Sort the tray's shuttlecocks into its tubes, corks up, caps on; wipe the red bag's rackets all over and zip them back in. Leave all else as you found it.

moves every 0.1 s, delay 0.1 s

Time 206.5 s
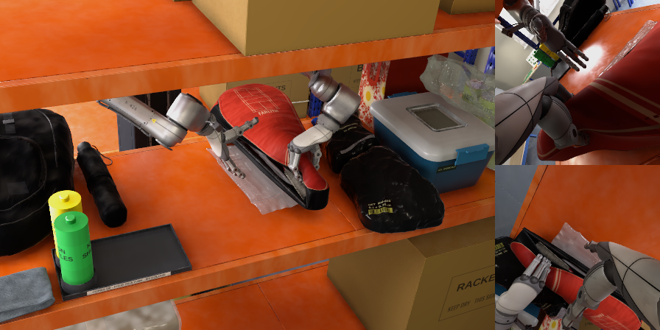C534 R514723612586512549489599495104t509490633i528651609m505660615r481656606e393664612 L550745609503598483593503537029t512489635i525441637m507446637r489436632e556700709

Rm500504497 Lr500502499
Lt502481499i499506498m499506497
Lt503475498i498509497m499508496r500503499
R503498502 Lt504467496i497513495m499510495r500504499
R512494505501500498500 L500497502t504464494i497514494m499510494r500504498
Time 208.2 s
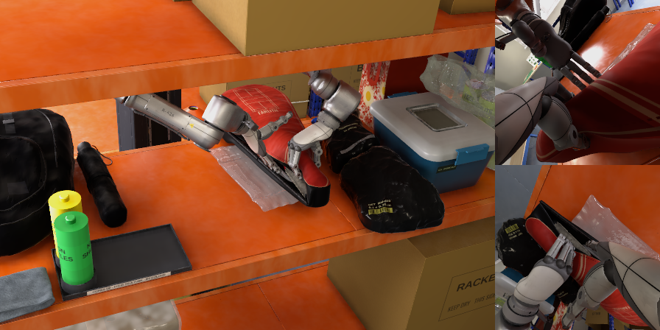C534 R539721620587502550498600499104t509490633i529655605m505666610r481657605e413669608 L550743609503598483593503537033t512492634i525440636m507445637r489436632e556698709

R507513506e512507499 Lt504462493i497516493m498512494
R506513505m500500499e511508499 Lt503469495i498512495m499510495
R506512505500500499500m500501498e510511499 Lt502479496i499507497m500507496r500502499
R505513505502500496500m500502496 Lt501486498i499503499m500505497r500501500
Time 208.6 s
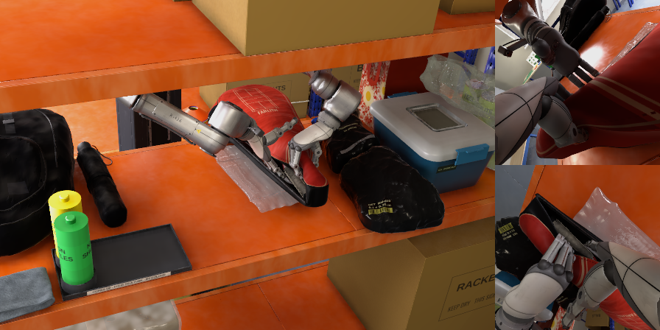C534 R543727621587503550497600499104t509490633i529655605m505664612r481657605e417671608 L550743609503598483593503537017t513481634i525447634m506448636r489437631e556698709

R506513505504500493500m500505494 Lt501489498i499502499m499504497r500501500
R506511505506500490500m500506493 Lt501490499i499502500m499505498
R504507505507500488500i501502497 Lt501489499i499503499m499506497
R500503502507500488500i501504494m498503497 Lt502486499
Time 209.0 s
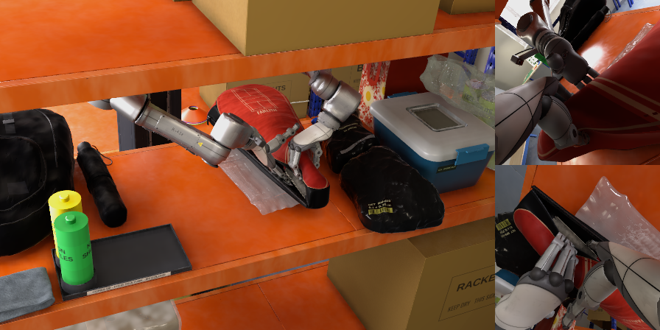C534 R546732623586493550506600504104t509490633i529656604m506666609r481657605e417682607 L550743609503599483593503537029t512488634i525442636m507444637r489435632e556699709

R495499500506501490500i502504493m498502499 Lt502484499
R492496498505501492500i501501497m498500500 Lt502480499i499507498
R490495498504500493500i500496504m499498502r500498502 Lt503474498i498510497m499509496r500504499
R490495497504500494500i499492510m499502497r501497503 Lt504467496i497514495m499510495r500505498
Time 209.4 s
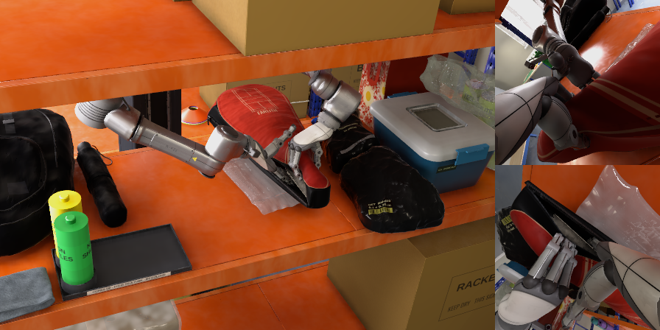C534 R545731622585478548519598511104t509490633i530659599m505668608r481658604e412695607 L550743609503598483593503537033t512492634i525441636m507444638r489435632e556699709

R490494497504500495500i499494509m499506492r501496504 Lt504467495i497514494m499511495
R490494497503500495500i498495507 Lt503471495i498511495m499509495
R491493497503500495500i498492509m499505492 Lt502479496i500507497m499507496r500503499
R491493497503501495500i497487514m499505492r500498502 Lt502484498i500503499m500505497r500502499
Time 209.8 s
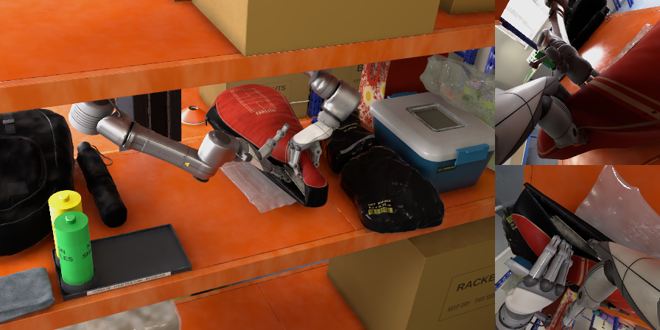C534 R541729621583470548526595515104t509490633i529659600m504669606r481656606e407700607 L550742609503598483593503537022t513485635i523446635m507447637r489436631e556698709

R491494497502500496500i498487515m500505492r500500501 Lt501487499i500502500m500504498r500501500
R494495499501500498500i499486514m501503496 Lt502486499
Ri501487513r500502498 Lt502486499
Ri503492509m501504493 Lt502486499i499506498
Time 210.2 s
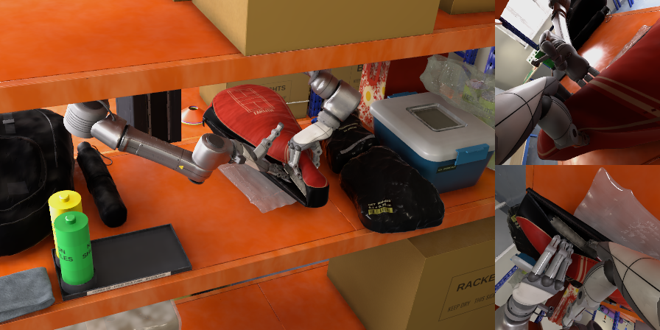C534 R538728619582465546530594518104t509490633i527656604m504670605r481655607e404702608 L550742609503598483593503537029t512488635i525441637m507445637r489435632e556698709

Ri503500500 Lt502484499r500503499
Ri501505494m501501498 Lt502483499
Ri499506493m501494507 Lt502480498i499508497m499508496r500504498
R497500500i499508490m501487515 Lt503476497i498510496m499509496r500505498
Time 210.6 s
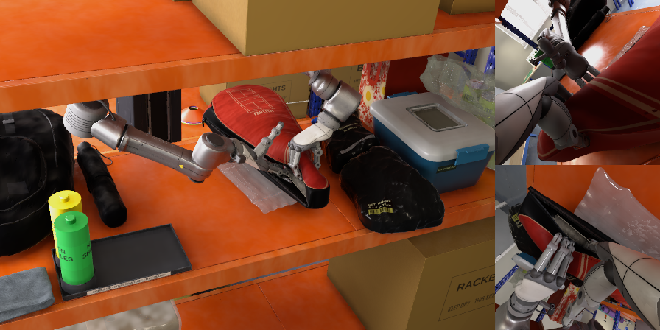C534 R538727620581465546531594518104t509490633i529649611m505672601r481657605e404702608 L550743609503599483593503537032t512490635i525441637m507444638r489434633e556699709

R493498498499498501500i499511487m500485516 Lt503472496i498512495m499510495
R490495496498497502500m500488513 Lt503469495i497512495m499510495r500505498
R490491496497497504500i500502498m500490510 Lt503469495i498512496m499510495
R491487497495498506500i501497503m500499502 L499497503t503473495i498511496
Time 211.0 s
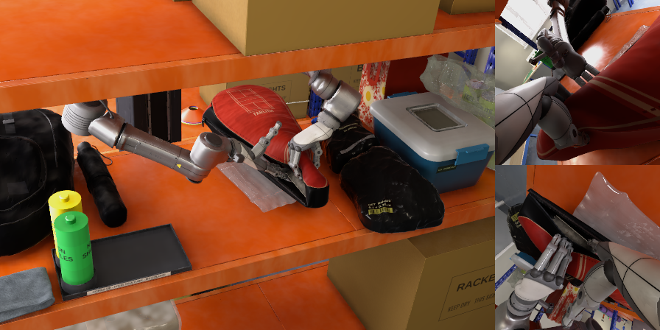C534 R536726619581466548529594518104t509490633i528659600m505659616r481657605e403700608 L550743609503599483593503537025t513486634i525444635m507445637r489436632e556698709

R492482500493499510500i503498502m500507494 L500494503t502478496i498509496
R495479503491499513500i503498501m500509491e505451499 L500492503t501483497i498506497m500507496r500502499
R499481506490500514500i502497503m500506493e513450501 L499491503t501487498i499503498m500506497
R503485507490500515500i500498503m500503496e518453503 L499492503t501489499i500503499m500505498r500501500
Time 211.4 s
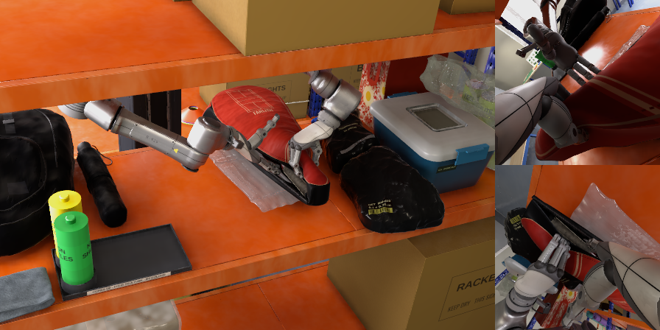C534 R533720618583481552516598510104t509490633i530656603m505663614r481657605e402685607 L550741609503598483593503537021t513483634i524445635m507446637r489437631e556698709

R506490508490500516500i498500501e524456505 L499492503t501489499i500503499m499505498
R508494509489499515500 L500492502t502486499
R508496509490499514500 L500492502t502482498i499506498
R506497508492500511500m499503497 L499493503t502479498i498508497m499508496r500503499
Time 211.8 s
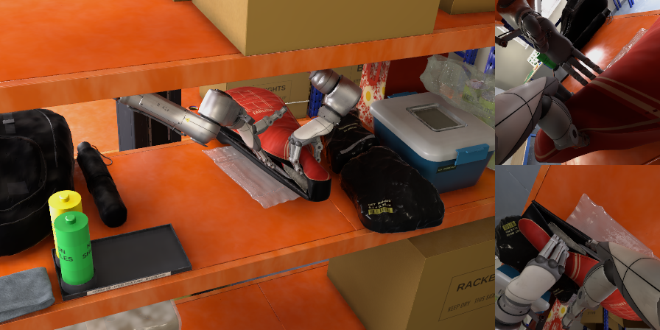C534 R535717621585507553494600497104t509490633i529655605m505664612r481657605e410666609 L550739609503598483593503537030t512489634i525441636m507444638r489436632e557696709

R503497505m498505494 L499495503t503476498i498510497m499509496
R500498502498500503500m497507492 Lt503472496i497512496m499510495r500504499
Rm497507490 L499498502t503472496i497512496
Rm498508489 Lt502477496i498510496
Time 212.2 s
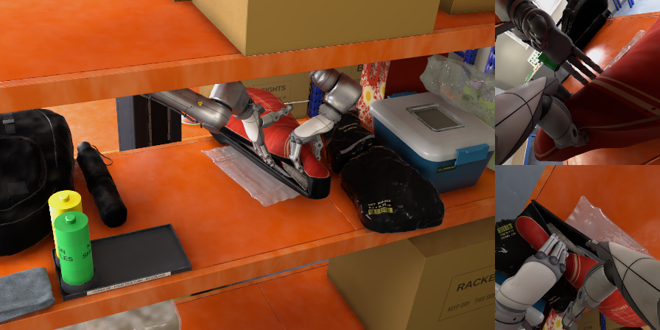C534 R537717622584518552484598490104t509490633i529655605m504665611r481657605e415659611 L550737609503598483593503537025t513485635i525443636m507445637r489437632e557696709

Lt501485498i499507498m499507497
Rm500505493 Lt501488498i500505498m499506497r500502499
Rm501502497 Lt501490499i499504498
Rm503500499 Lt501490499i499505498m500506497
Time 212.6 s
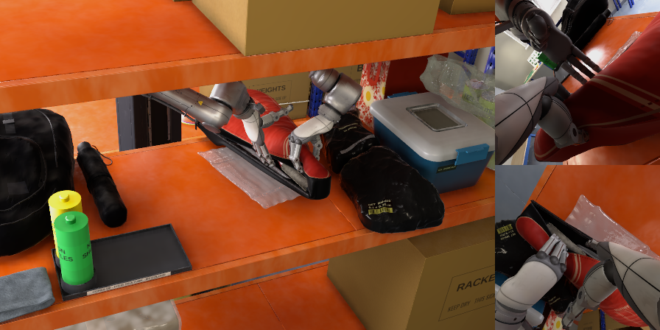C534 R537717622584519552484598490104t509490633i529655605m503668607r481657605e415659611 L550737609503598483593503537025t513484634i525442636m507445638r488437632e557696709

Ri500498502m503497504r500498503 Lt501488499
Ri499492509m502484515r504485514 Lt502482498i499508497m499508496
Ri499493508m502484514r505485514 Lt503477497i498511496m499509495r500503499
Ri499493507m501483513r504486512 Lt503472496i498512495m499510495r500503499
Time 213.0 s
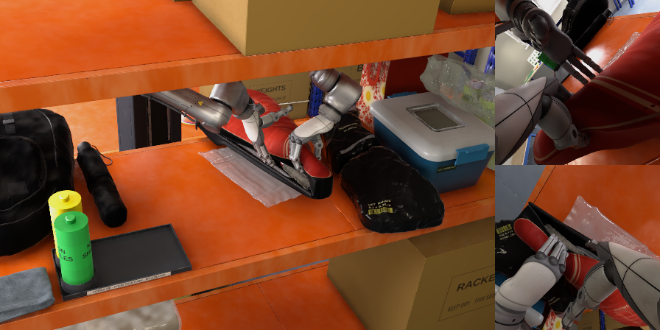C534 R537717622583519552484598490104t509490633i529652608m506662614r482653610e415659611 L550737609503598483593503537030t512489634i525441636m507444638r488437632e557696709

Ri499490509m500482511r502488508 Lt503470495i498513495m499510495r500503499
Ri499491508 Lt503471495r500503499
Ri499491507m499490504 Lt502475496
Ri499489507m499494501r500495501 Lt502479497i498507498m499507497
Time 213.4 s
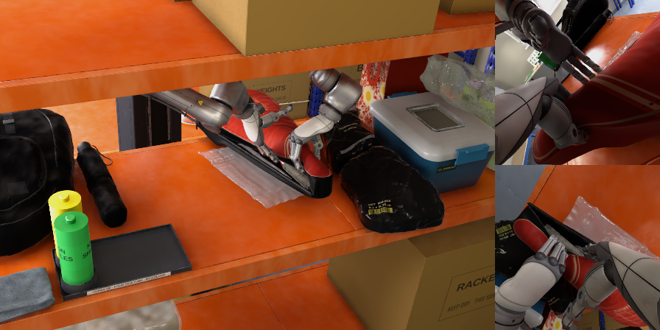C534 R537717622583519552483598490104t509490633i527641619m507638631r486634624e415659611 L550737609503598483593503537020t513483634i525445635m507447636r488439631e557696709

Rr500496501 Lt501484498i498505498m499506497
Lt501487499i499504499m500505498r500501500
Lt501489499i499503499
Ri500500501 Lt501489499i499503499m500504498
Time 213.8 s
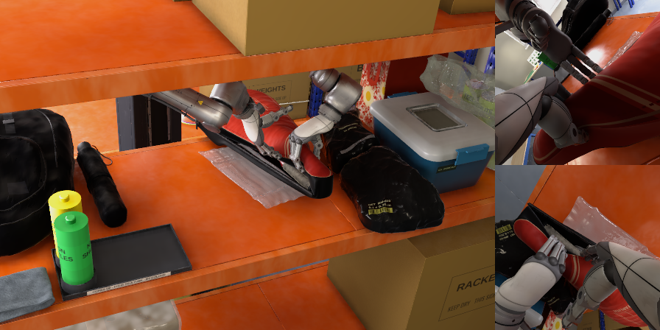C534 R537717622583519552483598490104t509490633i527630626m506633631r487629626e415658611 L550737609503598483593503537023t513485635i525444635m506446637r488439631e557696709

Lt502488499i499504499
Lt502487499i499504499
Lt502486499
Lt502483499i499506498
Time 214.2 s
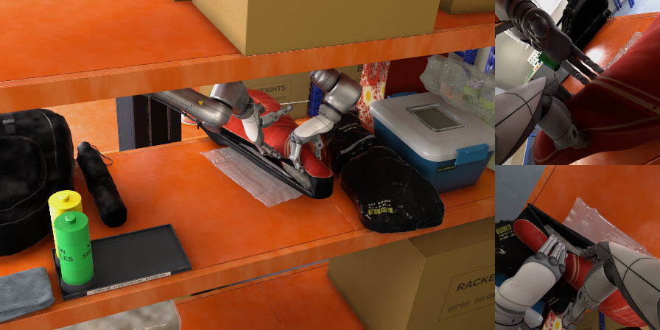C534 R537717622583520552483598490104t509490633i527630627m506633631r487629626e415658611 L550737609503598483593503537032t512491635i525440637m507445637r488438632e557696709

Lt503480499i499508497m499507497
L499498503499501500500t503474498i498511496m499508496r500503499
Re502509497 Lt503468496i497513495m499510495r500504498
Re500518495 Lt503469495
Re499524494 Lt503474496i499510496m499508496
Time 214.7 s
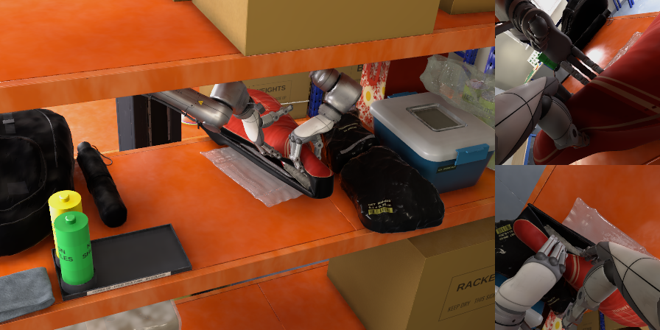C534 R537717622583520552483598490104t509490633i526630627m506633631r487629626e415659611 L550737609503598483593503537027t512488635i524443636m507446637r488439632e557696709

Re499526494 Lt502481497i500506497m499506497r500501500
Re499527494 L499498502t502485498i500504498m499505497
R500499502e501527495 Lt501487499i499502499m500504498
Re501526496 Lt502486499
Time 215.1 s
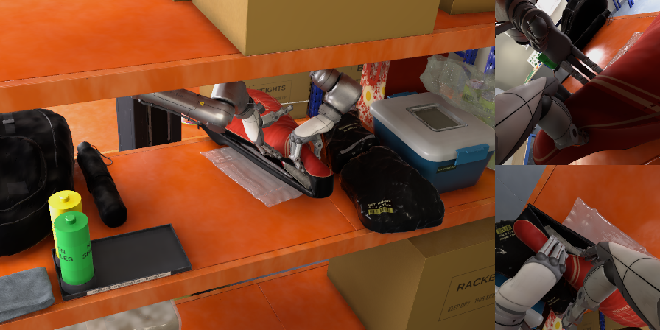C534 R537717622583520552483598490104t509490633i526630627m506632632r487629626e413669608 L550737609503598483593503537025t512487634i525444635m507447637r488439631e557696709

R500499502 Lt502482498i499506498m499506497
Lt502480498
Lt502479498
Lt503477497i498508497m499507496r500503499
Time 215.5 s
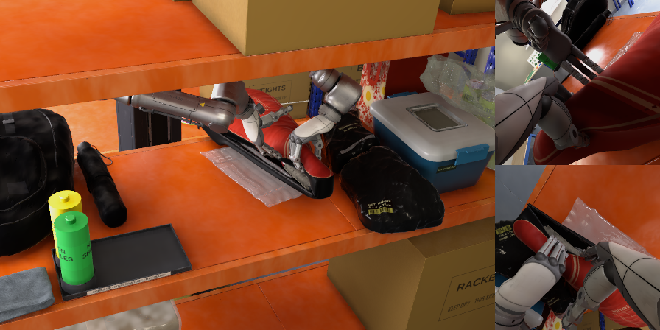C534 R537717622583520552483598490104t509490633i526630627m506632632r487629626e413675607 L550737609503598483593503537029t512489634i525443635m507446637r488439632e557696709

Lt503475497i498509497m500508496
R501501503499499501500 Lt503474497
R504504506497498505500 Lt503474496i498509496
R506508509494497508500 Lt502477497i498508497
R507510511493497509500 Lt502480498i499506498m498506497
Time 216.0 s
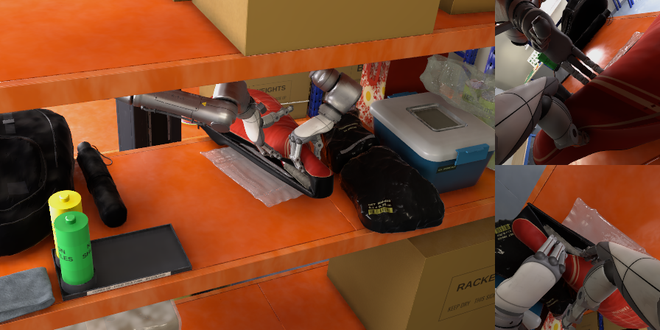C534 R537718623582523553481597488104t509490633i526630627m506632632r487629626e415674608 L550737609503598483593503537024t513486634i525444635m508447636r488440632e557696709

R507511511493497509500 Lt502482498
R507512510494498508500 Lt502484498i499505498m499505497
R508512510495498507500 Lt502486499i499504499m500504498r500501499
R508513509496499506500 Lt502486499
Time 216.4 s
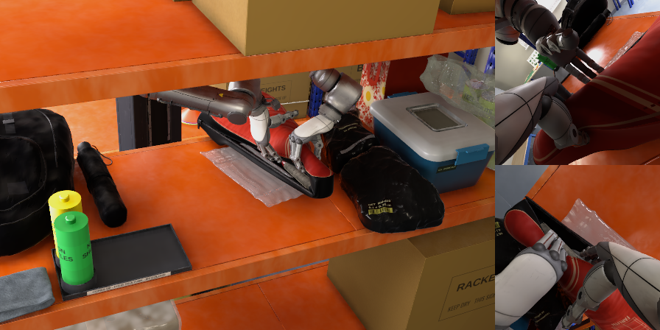C534 R540724626576538553469593478104t509490633i526630627m506633631r487629626e424670609 L550737609504598483593503537025t512487634i525444635m506447636r488440632e557696709

R508513508497500504500 Lt502483499
R507514507497501503500 Lt502481498i499507497m499506497
R507513507497500503500 Lt502481498
R506513506498500503500 Lt502481498
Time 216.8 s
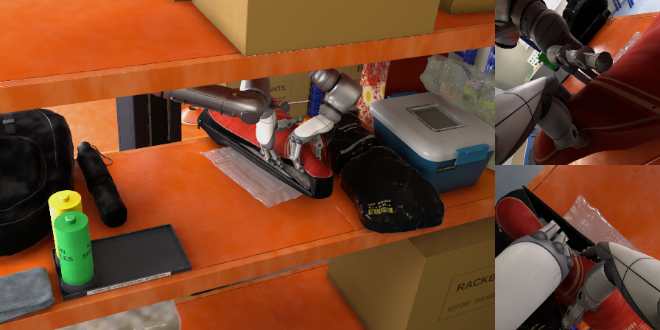C534 R543730629572546552463589474104t509490633i526630627m506632632r487629626e431669610 L550737609503598483593503537030t512489635i525441636m507445637r488438632e557696709

R505513506498500502500 Lt502478497i498508497m500507496
R503513505 Lt503472496i498511496m500509495
R503513504 Lt503469495i497512495m499510495r501503499
R503513504 Lt503472496
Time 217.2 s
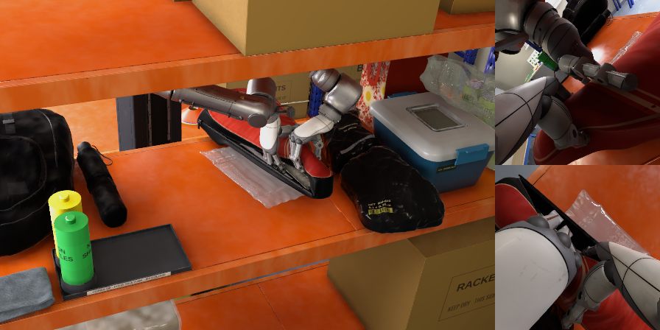C534 R546736630571549551460587471104t509490633i526630627m506632632r487629626e436671610 L550737609503598483593503537026t512487634i525443635m507446637r488439631e557696709

R503513504501500499500 Lt502477496i498509497m498508496
R503514504502500498500 Lt502482497i500506498m499506497r500502499
R504513505504501495500m500499501 Lt501486498i500504499m500505498
R506510507507501491500m501498501 Lt501487499i500504499m500504498
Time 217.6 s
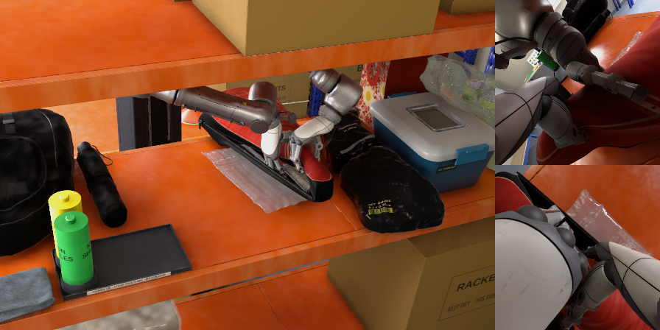C534 R547741631571549551460587471104t509489633i526630627m506632632r487629626e438674610 L550738609503598483593503537022t513484634i524444635m506447637r489439632e557696709

R507507508509500489500m502501500 Lt501488499i499504499r500501500
R506503507509500489500m501503499 Lt502487499i499505498
R505501505507500490500i500503498m500504498 Lt502486499m500504498
R503501504i499503498 Lt502483499r500502499
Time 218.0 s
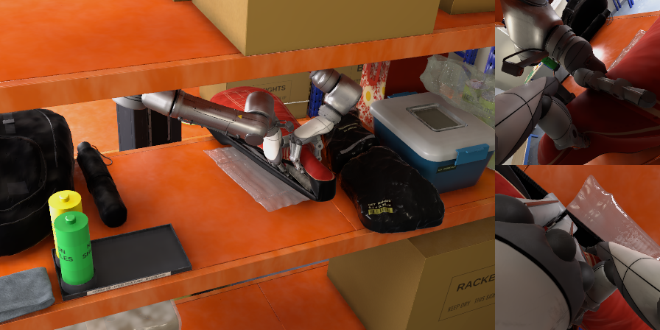C534 R550742633576536554470593480104t509488632i527629627m507629634r487629626e435681609 L550738609503598483593503537033t512492635i526439637m506446637r489438632e557696709

Rm500504498 Lt503477498i498510497m500506497r500503499
Ri499500500 Lt503471497i497513496m499508496
R500502502501500498500i500498502 Lt504464495i497517494m499510495r500504498
Ri500494504 Lt504459493i496519492m499511494r500505498
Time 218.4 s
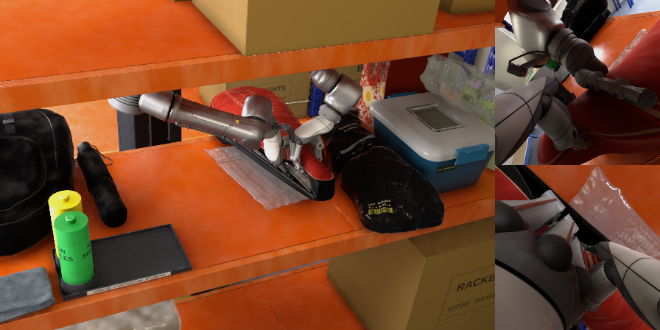C534 R551742633577531555474595482104t509488632i526632625m506628634r487629626e434684608 L550738609503598482593504537032t512492634i525440637m507446637r489439632e557696709

Ri501492505 Lt504464493i497516493m499509494r500504499
Ri502490506 Lt503472495i498510496m499506496r500502499
Ri503491505 Lt502480497i499506498m499504498r500501500
Lt502484498i499503499m500503498
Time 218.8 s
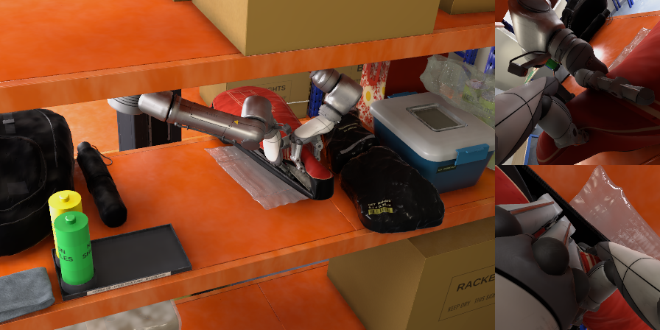C534 R550742633577531555474595482104t508488632i526629628m506627634r487629626e433684608 L550738609503598482593503536020t513484635i525446635m506449635r489441631e557696709

Ri501497501 Lt502484498i499504499m500503498r500501500
Ri500503498 Lt502485499i499504499
Ri498507495 Lt502485499i499505498m500504498
Ri497510494 Lt502485499i499506498m500504498
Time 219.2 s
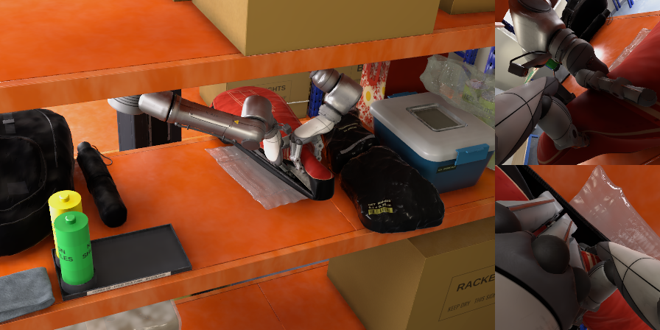C534 R551742633578531555475595482104t508488632i528627628m506626634r487629626e433684608 L550738609503598482593503536031t512490635i526441637m506446637r489439632e557696709

Ri496509495 Li499506498
Ri499500500 Lt503481499i498507498
Ri501495503 Lt503476498i498510497m499507497r500503499
Ri502492505 Lt503470497i497513495m499508496r500504498
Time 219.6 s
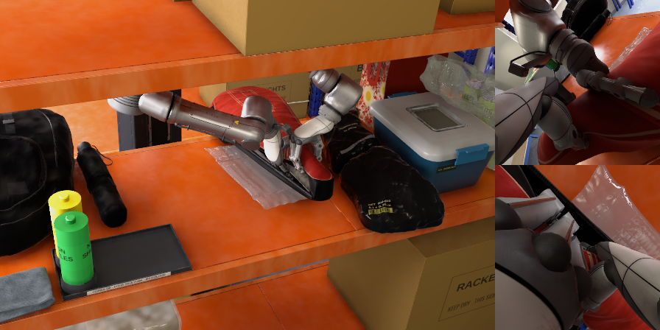C534 R551742633578530555475595483104t508488632i525635624m506627634r487629626e433684608 L550738609503598482593504536033t512492634i526440637m507446637r489439632e557696709

Ri504497502 Lt504467495i497515494m499509495
Ri504501499 Lt503469496i497513495
Ri504504497 Lt503474496i498509496m500507496
Ri502507496 Lt502477497i498508497m500506497r500502499
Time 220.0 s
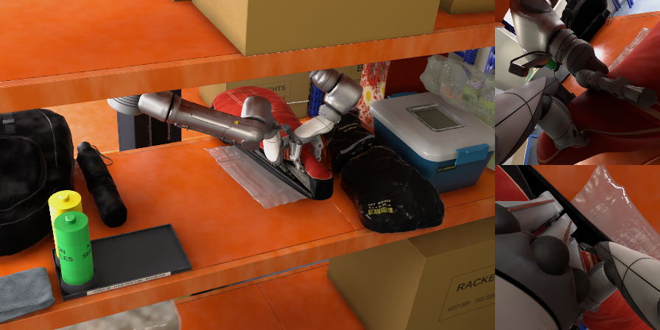C534 R551742633578531555475595483104t508488632i528630627m506626634r487629626e433684608 L550738609503598482593503536026t512488635i525444636m506448636r489440631e557696709

Ri499494503m500490501r502489504 Lt502479497i498507497m500505497
Ri497483508r502484505 Lt502480498i499506498
Ri497484508m500491501 Lt502480498m500505498
Rm500497499 Lt503478498
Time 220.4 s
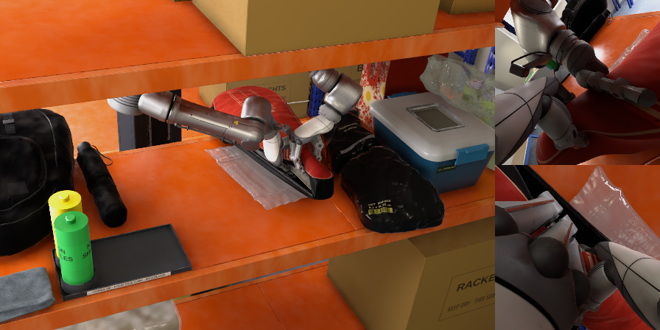C534 R551743633578531555475595482104t508488632i526622631m506614636r488617630e433684608 L550737609503598482593503536029t512490634i525442636m507447636r489440631e557696709

Lt503475498i498509497m499505498
Rm500501499 Lt503476498r499502499
Lt503477498i498509497
Lt503477498i498508497
Lt503477498r500501499
Lt503478498
Lt503478498
Lt503477498
Lt503476498
R500499502 Lt503476498i498509497
R499495502499500502500 Lt503476498
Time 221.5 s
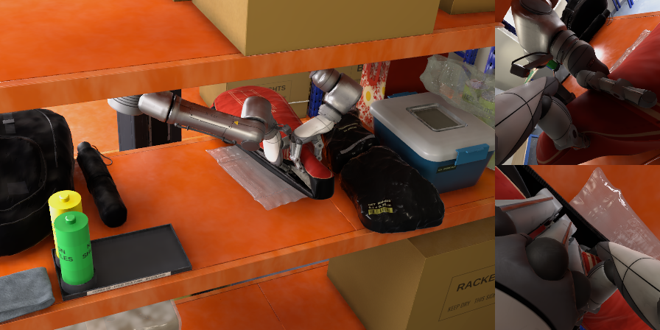C534 R551743633578531555475595482104t509488632i526620632m506610636r488613631e433684608 L550737609503598482593503536031t512491634i525441636m506447637r488439631e557696709

R498491501497500505500 Lt503476498
R497489500497500504500i500496502 Lt503476498r500501500
R494489498498499502500 Lt503477498
R492490496 Lt503478498i499508497
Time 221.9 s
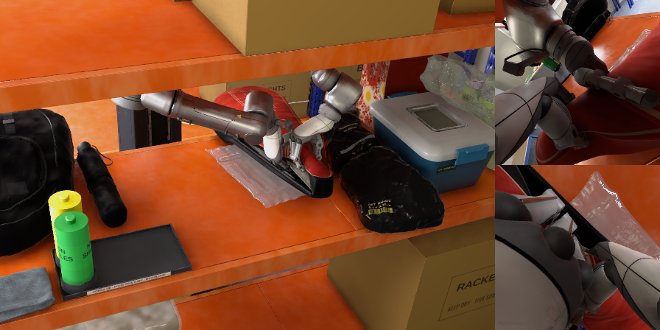C534 R550741633576536554470593480104t509489633i525620632m506610636r488613631e435680609 L550737609503598482593503536030t512491635i525442636m506447637r488439631e557695709

R492490496m500503499 Lt502479498
R493490497i500494502m501502499 Lt502479498
R493490497i499492503m501498500 Lt503479498
R492490497500500499500i499490503m501495500 Lt503478498
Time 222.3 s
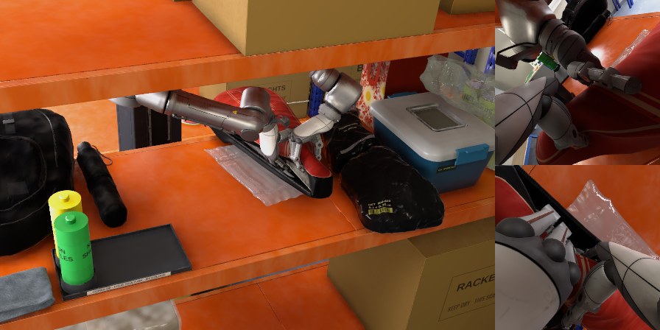C534 R547738631575537554470593479104t509490633i526619632m506616635r488613631e431678608 L550737609503598482593503536029t512490635i525442636m506447637r488439631e557695709

R493491497i499491503m501491501 Lt503477497r500502499
R495494499m502490501 Lt503477497i498508497
Ri500493503m502492501 Lt503477497
Ri499492503 Lt503476497
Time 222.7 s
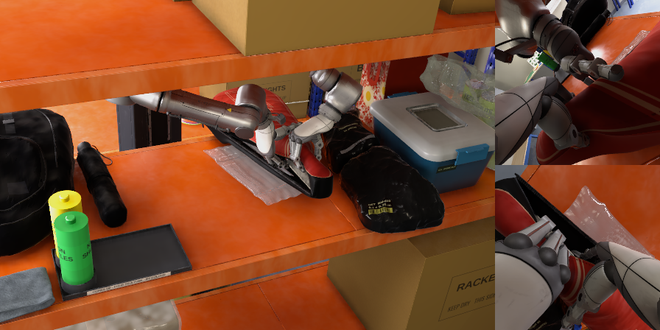C534 R544735630576536554470593480104t509490633i525615633m506611636r488613631e428677608 L550737609503598482593503536029t512490634i525442636m506447637r488439631e557695709

Rm501498500 Lt503472496i498510496m500507496
Ri499492502m501502499 Lt503469496i498512496
Ri499492502m501506499 Lt503469496
Ri501511495m501513498r499512497 Lt503471496
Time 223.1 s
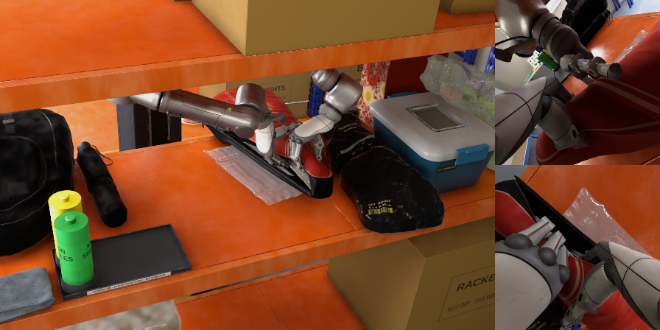C534 R544735630576536554470593480104t509490633i524614634m506609636r488613631e428677608 L550737609503598483593503536027t512489634i524443635m507448636r488440631e557695709

Ri502514493m500519495r498514496 Lt503475497i499509497
Ri503516491m500519495r498513495 Lt502480497i499506497m499505497r500501500
Ri503517489m499519493 Lt502484498i499505498
Ri501509495m499517493 Lt502486499i499504499m499505498
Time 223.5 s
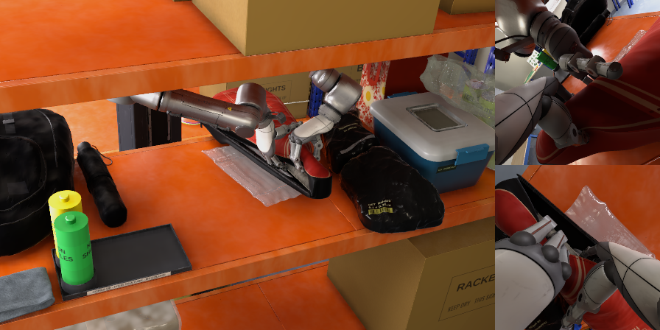C534 R544734630576536554470593480104t509490633i526628627m506626633r487627627e428677608 L550737609503598483593503536024t513486635i525444636m508447637r488439631e557696709

Ri499499501m500513495r500501500 Lt502488499i499504499m499505498
Rm501505499 Li499505498
Ri499495503m501499502 Lt502488499i499506498
Rm500495503
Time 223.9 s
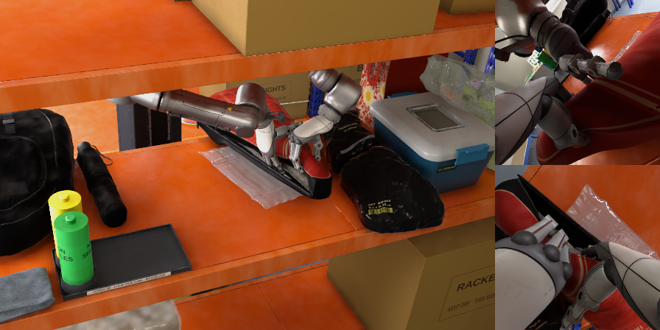C534 R544734630576536554471593480104t509490633i526634624m506639629r486629626e428677608 L550737609503598483593503537030t512488634i525440637m508444638r488438632e557696709

Ri500498501m500494503 Lt502481498i498508497m499507496
Ri500499501m500493503 Lt503476497i498511496m498509495r500504499
Rm500494502 Lt503470496i497514495m498510495r500504498
Rm499496500 Lt503468495i497514495m499511495r500504498
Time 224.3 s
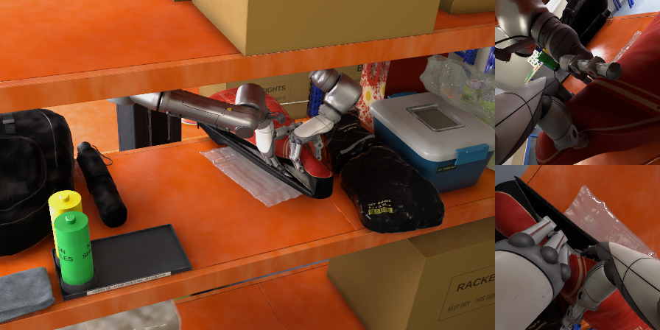C534 R544735630576536555470593479104t509490633i526631626m506631633r486629626e428677608 L550737609503598483593503537029t512489634i525441636m507445637r488438632e557696709

Rm499502498 Lt503469495i497513495m499510495r500504498
Rm500506497 Lt503474495i498511495r500502499
Rm501510496 Lt502480497i499507497m499506496
Rm502510496 Lt501485498i500504499m500505497r500501500
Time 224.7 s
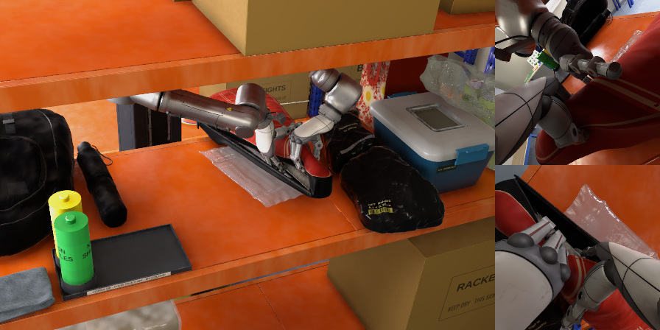C534 R544734630576536554470593479104t509490633i526631626m505630632r486629626e428677608 L550737609504598483593503537019t513482634i523446635m506447637r488440631e557696709

R501500502499500500500m502508497 Lt501489498i500503499
R504503504497501503500i499499500m502505499 Lt501490499i500503499m500505498r500501500
R508506505496502505500i499500499m502500501e520492505 Lt501489499
R510509506496503506500i499500500m501497502 Lt502488499m499505497
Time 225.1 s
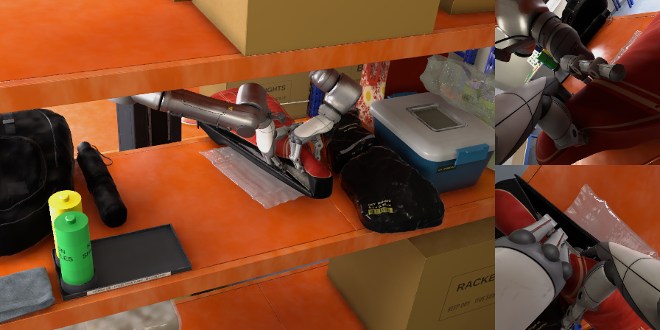C534 R545735630576538554469593478104t509490633i526631626m507637631r486629626e430676608 L550737609504598483593503537027t512487634i525442636m507445637r488439632e557696709

R510509507497502504500i501501500m500497500 Lt502487499i500505498m499505497
R507511506498501502500m499499499 Lt502483499i499506498m499506497
R505512506500500499500 Lt503477498i499509497m499508496r500503499
R507511506502500496500m499502499 Lt503469496i497513495m499510495r500504498
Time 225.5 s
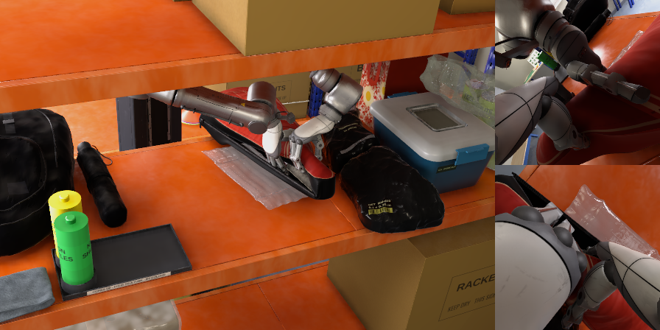C534 R549739632574545550462589476104t509490633i525631626m507632633r486629626e437674610 L550737609503598483593503537033t512492634i525441636m507445637r488438632e557696709

R509509508504500493500 Lt504463494i497516494m499511494r501505498
R511506509506500491500m500503498 Lt504465494
R512504509508500490500i502502498m500503499 Lt503470495i498511496m499507496
R512503509508500489500i503504497m500503499 Lt502475496i498507497m499505497r500502499
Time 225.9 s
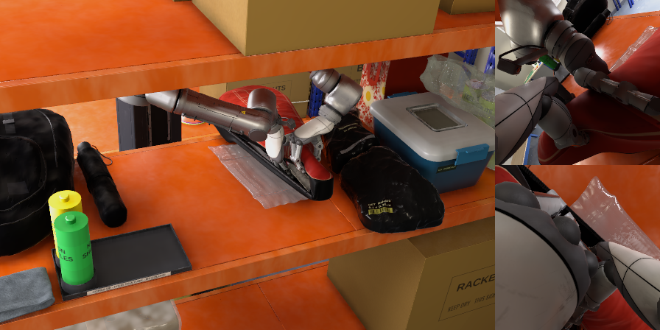C534 R552742634577538551468593479104t509489632i525631626m506631633r486629626e437679610 L550738609503598483593503537022t513486635i525446635m507449636r489441631e557696709

R510502508507500489500i504506496 Lt502479497i499504498m499504498r499501499
R506501506505500492500i504507495 Lt502482498i499503499m500503498
Ri503507495 Lt502483498i500502499r500501500
Ri501501499 Lt502484499m500503499
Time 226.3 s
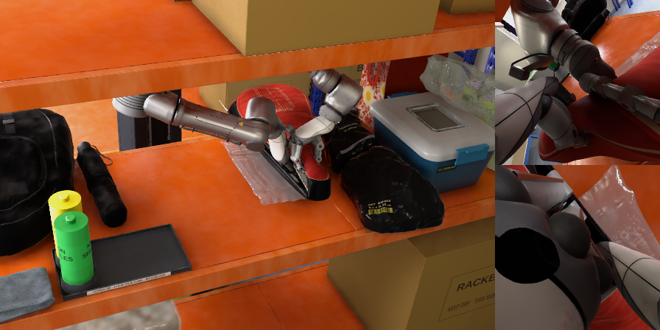C534 R556742635581525553478597487104t509488632i528638622m506630633r486629626e436686609 L550738609503598482593503536027t512490635i525445635m506448636r489439632e557696709

Lt502483499i500503499m500503499
Lt503481499i499504499
Ri501501499 Lt503476498i498507498m499505497r500504498
Rt500503501 Lt503471497i498510496m499507496r500505498
Rt502517504m500506497 Lt503472497
